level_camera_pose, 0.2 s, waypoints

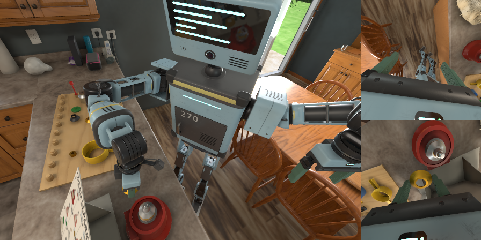R -134 565 262, -12 99 -2, 27 1 -96, 57. L 391 409 223, 0 100 0, -100 0 -1, 110. Base. Camera 797, 4 69 72, 100 -6 0
R467641315488599498527501404057 L598602306500600500400500499110 B500500500

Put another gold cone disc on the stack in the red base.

R476642307489599494547500412052
